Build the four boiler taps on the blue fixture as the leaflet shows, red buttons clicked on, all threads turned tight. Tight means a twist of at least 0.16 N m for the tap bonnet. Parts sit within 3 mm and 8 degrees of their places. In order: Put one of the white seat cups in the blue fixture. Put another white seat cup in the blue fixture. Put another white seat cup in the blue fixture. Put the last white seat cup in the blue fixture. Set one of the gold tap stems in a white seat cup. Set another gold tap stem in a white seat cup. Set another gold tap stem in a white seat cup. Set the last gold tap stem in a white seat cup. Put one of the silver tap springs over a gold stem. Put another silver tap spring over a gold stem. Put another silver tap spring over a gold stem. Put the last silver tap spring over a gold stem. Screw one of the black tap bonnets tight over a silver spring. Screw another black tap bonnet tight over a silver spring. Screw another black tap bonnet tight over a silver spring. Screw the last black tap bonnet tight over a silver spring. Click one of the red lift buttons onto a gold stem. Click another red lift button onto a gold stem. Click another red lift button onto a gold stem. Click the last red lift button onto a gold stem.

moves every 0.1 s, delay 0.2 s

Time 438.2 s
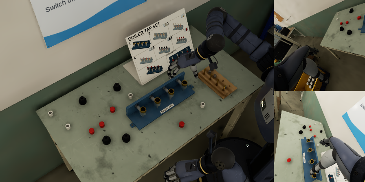C554 R554753447500600500400500498096t515488623i521606624m504606625r487607622l472604602e600730525 L548768339500600500600500503096t515512623i521394624m504394625r487393622l472396602e615764294

B500500582
B500500580
B500500577
B500500572
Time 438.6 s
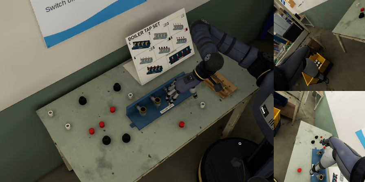C554 R550753416500600500404500473096t515488623i521606624m504606625r487607622l472604602e576730503 L571768310500600500596500527096t515512623i521394624m504394625r487393622l472396602e648764282

R500500501 B500500566
B500500561
B500500555
R500500501 L499499501 B500500547
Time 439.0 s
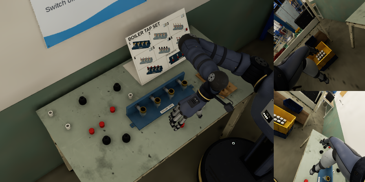C554 R554753387500600500412500452096t515488623i521606624m504606625r487607622l472604602e557730474 L599768288500600500588500548096t515512623i521394624m504394625r487393622l472396602e685764279

B500500539
B500500531
R500500502 L499500501 B500500523
B500500514
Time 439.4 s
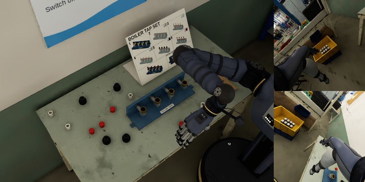C554 R559753373500600500418500442096t515488623i521606624m504606625r487607622l472604602e553730461 L614768280500600500582500558096t515512623i521394624m504394625r487393622l472396602e698764281

R499500502 L499500501 B501500506
B505500501
B513500500
B524500500
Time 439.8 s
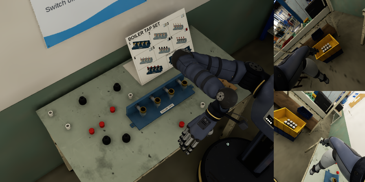C554 R560753369500600500420500440096t515488623i521606624m504606625r487607622l472604602e550731455 L618768278500600500579500561096t515512623i521394624m504394625r487393622l472396602e704764281

B534500500
B543500500
B550500500
B557500500
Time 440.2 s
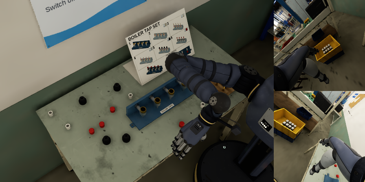C554 R551753363500600500420500439096t515488623i521606624m504606625r487607622l472604602e543731450 L610768271500600500579500561096t515512623i521394624m504394625r487393622l472396602e697764276

B562500500
B566500500
B569500500
B570500500
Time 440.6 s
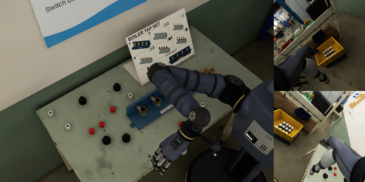C554 R532753348500600500420500439096t515488623i521606624m504606625r487607622l472604602e524731436 L590768256500600500579500561096t515512623i521394624m504394625r487393622l472396602e679764262

B569500500
B567500500
B563500501
B558500501
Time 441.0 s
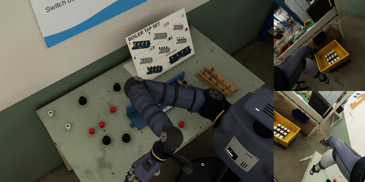C554 R508753330500600500420500439096t515488623i521606624m504606625r487607622l472604602e501731418 L566768238500600500579500561096t515512623i521394624m504394625r487393622l472396602e655764244

B552500500
B545500500
B536500500
B527500500
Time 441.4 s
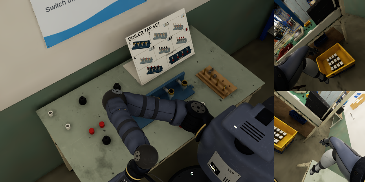C554 R489753315500600500420500439096t515488623i521606624m504606625r487607622l472604602e481731403 L547768223500600500579500561096t515512623i521394624m504394625r487393622l472396602e635764229

B517500500
hold
B501500497
B500500492
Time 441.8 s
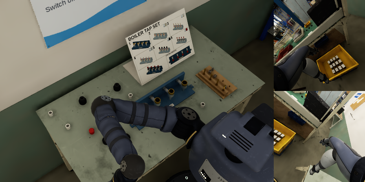C554 R480753308500600500421500439096t515488623i521606624m504606625r487607622l472604602e471731395 L539768217500600501579500561096t515512623i521394624m504394625r487393622l472396602e625764221

B500500485
B500500478
L498500500 B501500471
L499499501 B502500466
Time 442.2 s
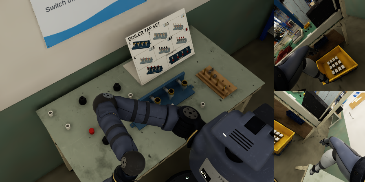C554 R479753313500600500418500442096t515488623i521606624m504606625r487607622l472604602e472731400 L534768220500600500582500558096t515512623i521394624m504394625r487393622l472396602e620764220

B502500461
R500500501 L499500501 B501500455
B502500449
B502500444
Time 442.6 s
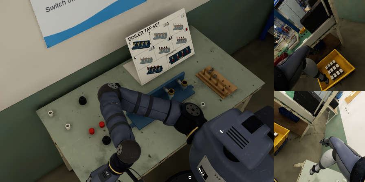C554 R475753324500600500413500451096t515488623i521606624m504606625r487607622l472604602e475731409 L520768226500600500587500550096t515512623i521394624m504394625r487393622l472396602e608764218

R499500501 B502500440
B502500436
B503500432
B503500428
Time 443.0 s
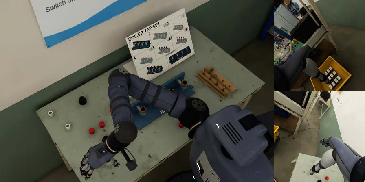C554 R470753346500600500406500466096t515488623i521606624m504606625r487607622l472604602e485731428 L498768241500600500594500534096t515512623i521394624m504394625r487393622l472396602e584764218

R500500501 L499500501 B503500424
B503500421
B503500418
B503500416
